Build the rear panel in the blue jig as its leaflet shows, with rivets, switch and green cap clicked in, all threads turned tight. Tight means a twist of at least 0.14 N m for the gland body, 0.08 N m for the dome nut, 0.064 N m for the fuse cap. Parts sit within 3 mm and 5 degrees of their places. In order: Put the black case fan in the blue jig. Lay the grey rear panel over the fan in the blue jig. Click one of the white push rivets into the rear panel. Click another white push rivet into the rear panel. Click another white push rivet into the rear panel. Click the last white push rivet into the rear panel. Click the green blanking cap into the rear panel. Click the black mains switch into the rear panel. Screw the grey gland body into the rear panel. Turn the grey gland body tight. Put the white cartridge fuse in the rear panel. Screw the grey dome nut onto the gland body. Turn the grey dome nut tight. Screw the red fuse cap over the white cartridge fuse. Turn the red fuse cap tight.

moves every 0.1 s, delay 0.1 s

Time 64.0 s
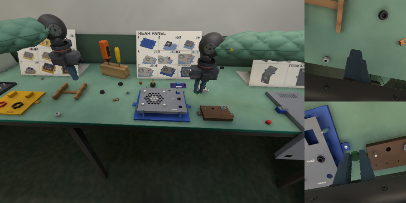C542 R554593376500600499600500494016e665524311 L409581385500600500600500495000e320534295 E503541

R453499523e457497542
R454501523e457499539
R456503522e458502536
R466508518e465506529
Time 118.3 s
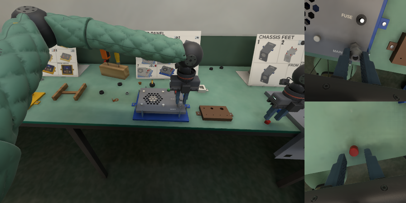C542 R633608344500600500600500494034e695551234 L533597359500600500600500495021e408521364 E503541

hold
hold
R498498499 L499499500
R497498500 L498499500
hold
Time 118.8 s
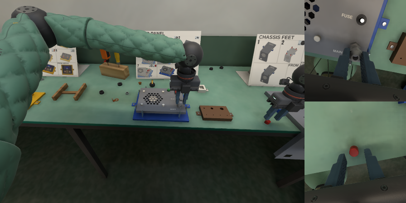C542 R633608344500600500600500494034e695551234 L533597359500600500600500495021e408521364 E503541

hold
L499499499
hold
R499498499 L499500499
L499502499
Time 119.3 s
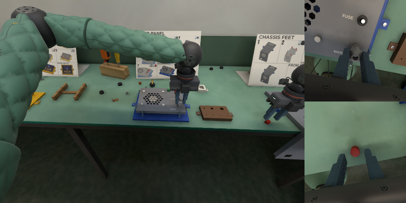C542 R633608344500600500600500494034e695551234 L532597359500600500600500495021e408521364 E503541

L499504499
L499504499
L499503499
hold
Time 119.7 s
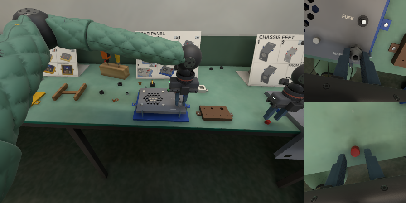C542 R633608344500600500600500494034e695551234 L532599359500600500600500495021e408522364 E503541

L499500499500510500500
L499500499500530500500
L499500499500545500500e503511503
L499500499500550500500
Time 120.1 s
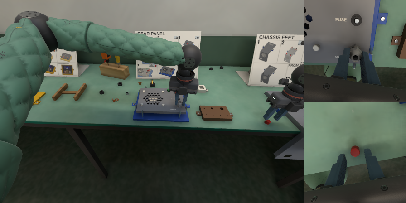C542 R633608344500600500600500494034e695551235 L532599359500600500594500467021e408524365 E503541

L499500499500552500500
L499500499500552500500e502512503
L499500499500551500500
L500500498500552500500e503512503
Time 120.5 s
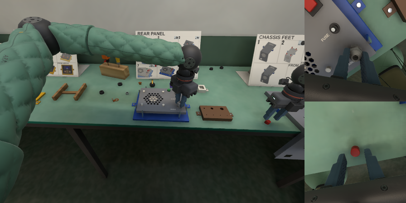C542 R633608344500600500600500494034e695551234 L532599359500600500545500411021e407528365 E503541

L500500498500551500500
L500500498500552499500e502510502
L500500498500552499500
L499500498500552500500
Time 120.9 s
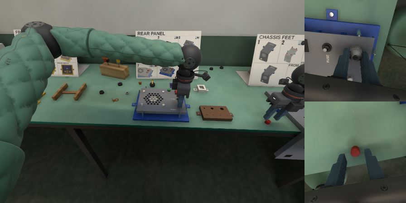C542 R633608344500600500600500494034e695551234 L532599359500600500471500404021e407531365 E503541

L499500498500551500500e502511502
L499500498499552500500
L499500497499551500500
L499499497500550500500e502509502
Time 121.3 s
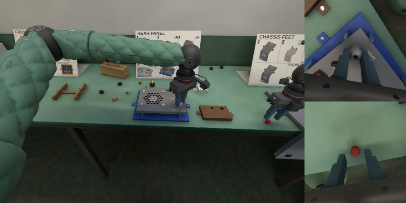C542 R633608344500600500600500494034e695551234 L532599359500600500413500451021e407534366 E503541

L499499497499551500500
L499499497499551500500e503509502
L499499497499552500500
L498499497499551500500e502510502
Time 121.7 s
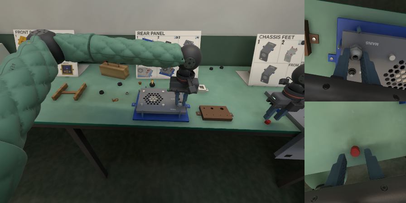C542 R633608344500600500600500494034e695551234 L532599359500600501403500523021e407537366 E503541

L498499497499552500500
L498499497499551500500e503507501
L498499497499541500500
L498499497500523500500
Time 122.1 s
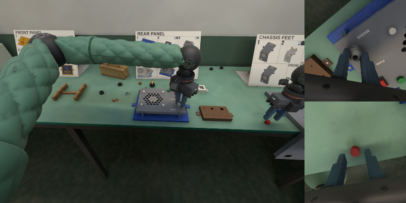C542 R633608344500600500600500494034e695551234 L533599359500600500445500583021e407539366 E503541

hold
hold
L499499499500500500500
hold
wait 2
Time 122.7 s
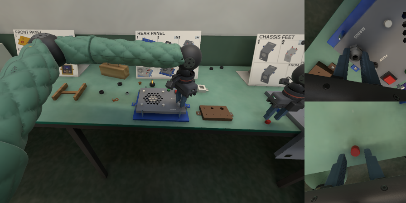C542 R633608344500600500600500494034e695551234 L533599359500600501455500589021e406540367 E503541

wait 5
L499499499500500500510
L499499499500500500509
hold
hold
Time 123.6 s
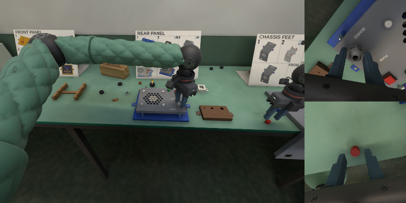C542 R633608344500600500600500494034e695551234 L533599359500600500455500589030e407540367 E503541

L499498499499488500500
L498498498499467500500
L498498498500452500500e502496500
L498498499500447500500
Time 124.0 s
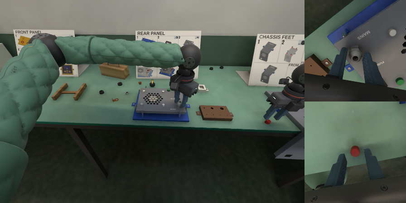C542 R633608344500600500600500494034e695551234 L532599359500600500422500563030e406539366 E503541

L499498499500446500500
L499499499500446500500e504496501
L499499499500446500500
L499498499500446500500e504494500
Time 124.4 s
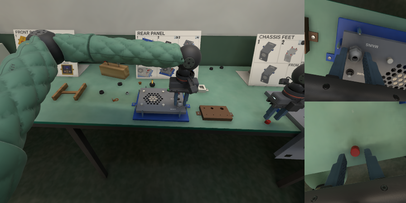C542 R633609344500600500600500494034e695551234 L532600359500600500401500488030e406537366 E503541

L499499499500446500500
L500498500500446500500e504494500
L499499499500445500500
L499499499500446500500e504493500
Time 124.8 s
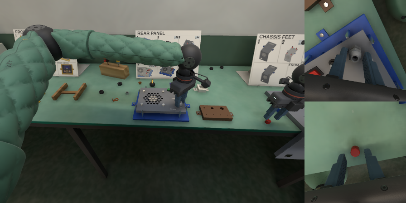C542 R633608344500600500600500494034e695551234 L532599359500600500433500426030e406534366 E503541

L499498499500447500500
L499498499500447500500
L499499499500446500500e504494500
L499499499500447500500
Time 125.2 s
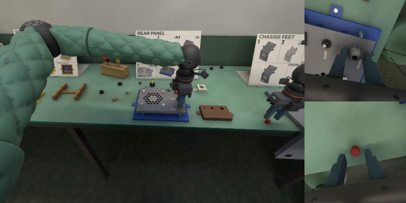C542 R633608344500600500600500494034e695551234 L532599359500600500507500400030e407530365 E503541

L499498499500447500500
L499499499500446500500e504493500
L499499500500445500500
L499498499500447500500e504493500
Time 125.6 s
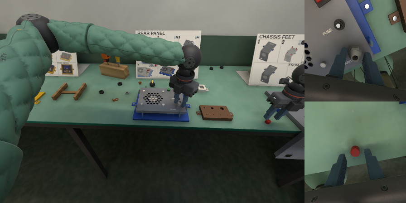C542 R633608344500600500600500494034e695551234 L532599359500600500577500436030e407526365 E503541

L499498499500446499500
L499498499500447499500e505492499
L499499499500446500500
L500498499500446500500e507490499
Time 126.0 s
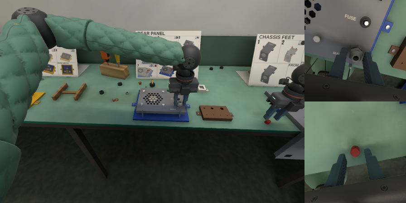C542 R633608344500600500600500494034e695551234 L532599359500600500599500511030e408522364 E503541

L499499499500446500500
L499499499500446500500
L499498499500459500500e506492499
L499498499500479500500
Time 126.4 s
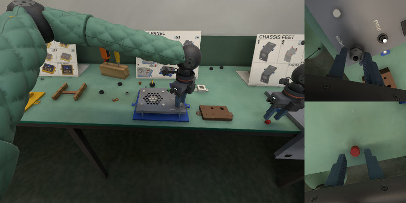C542 R633608344500600500600500494034e695551234 L532599359500600500563500578030e409517363 E503541

hold
hold
L499499500500501500470
hold
hold
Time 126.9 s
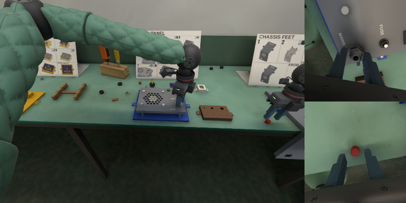C542 R633608344500600500600500494034e695551234 L532599359499600500554501584030e409515362 E503541

hold
L499498498501503499500
L499499498501522499500
L499499498500543500500
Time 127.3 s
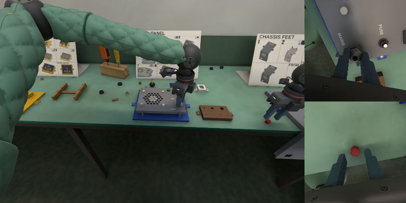C542 R633608344500600500600500494034e695551234 L532599359500600500556500583021e409515362 E503541

L499499498500552500500e501516505
L499499498500554500500
L499499498500555500500e501514504
L499499498499554500500
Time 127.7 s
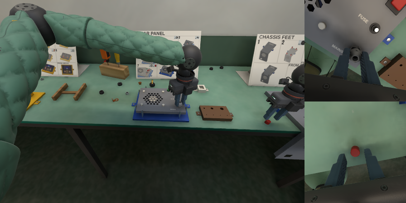C542 R633608344500600500600500494034e695551234 L532599359500600501596500527021e408520364 E503541

L499499498500554500500e501513503
L499499498500554500500
L499499498499555500500
L499499498499555500500e501515504
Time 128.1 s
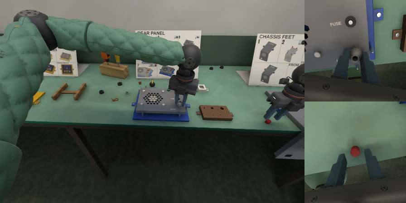C542 R633608344500600500600500494034e695551234 L532599359500600501581501441021e407526365 E503541

L498499498500554500500
L498499498500554500500e502510502
L498499498499555500500
L498499498499555500500
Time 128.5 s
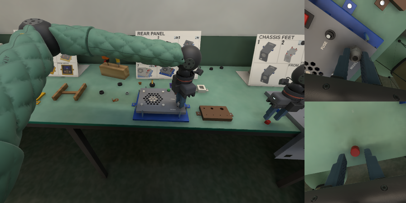C542 R633608344500600500600500494034e695551234 L532599359500600501523501403021e407529365 E503541

L498499498500554500500e503512503
L498499498500554500500
L498499499500554500500e503510502
L498499499500554500500
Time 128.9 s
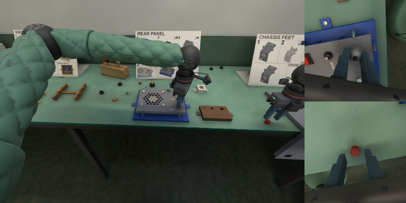C542 R633608344500600500600500494034e695551234 L532600359500600500445501416021e406534366 E503541

L498499499500554501500
L498499499500555501500e504508502
L499499499500555500500
L499499499500554500500e503509502
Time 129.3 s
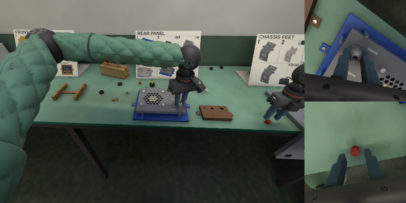C542 R633608344500600500600500494034e695551234 L532599359500600500402500481021e406536366 E503541

L499499499500554500500
L499499499500553500500e503509502
L499499499500554500500
L499499499500551500500e503506501
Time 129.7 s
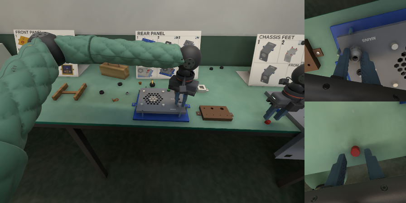C542 R633608344500600500600500494034e695551234 L532599359500600500418500557021e406539366 E503541

L499499499500532500500
hold
hold
hold
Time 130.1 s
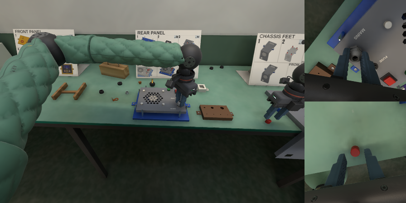C542 R633607344500600500600500494034e695551234 L532598359500600500455500589021e406539366 E503541

hold
hold
L499499499500500500510
L499499499500500500509
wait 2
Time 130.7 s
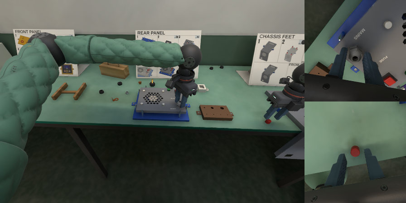C542 R633607344500600500600500494034e695551234 L532599359500600500455500589030e406539367 E503541

L499498499500489500500
L499498499500469500500
L499498499500454500500
L499499499500450500500e503497501
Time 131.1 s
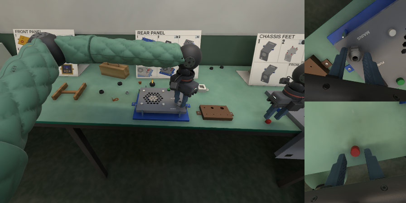C542 R633607344500600500600500494034e695551234 L532598359500600500430500571030e406539367 E503541

L499499499500450500500
L499498499500449500500e503493500
L499499499500448500500
L499498499501449500500
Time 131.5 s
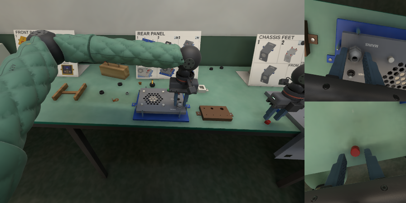C542 R633608344500600500600500494034e695551234 L532599359500600500400500494030e406536366 E503541

L499498499500449500500e504495500
L499499499500449500500
L499499499500449500500
L499498499500449500500e504497501
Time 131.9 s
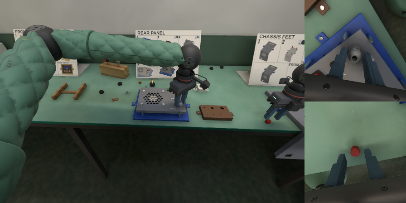C542 R633607344500600500600500494034e695551234 L532599359500600500425500434030e406534366 E503541

L499498500500449500500
L499498500500449500500e504494500
L499500499500449500500
L499498499500450500500e504494500
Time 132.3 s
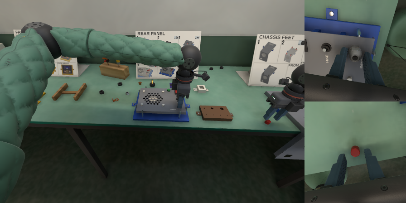C542 R633608344500600500600500494034e695551234 L532599359500600500492500400030e407531366 E503541

L499498499500449500500
L499498499500449500500e504493500
L499499499500449500500
L499499499500449500500
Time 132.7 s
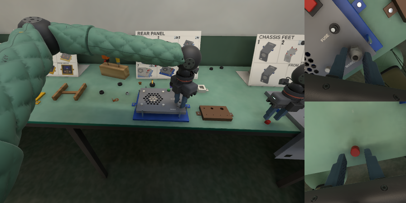C542 R633608344500600500600500494034e695551234 L532599359500600500563500422030e407528365 E503541

L499499499500450500500e505494500
L499498499500449500500
L500498499500460500500
L499499499500480500500
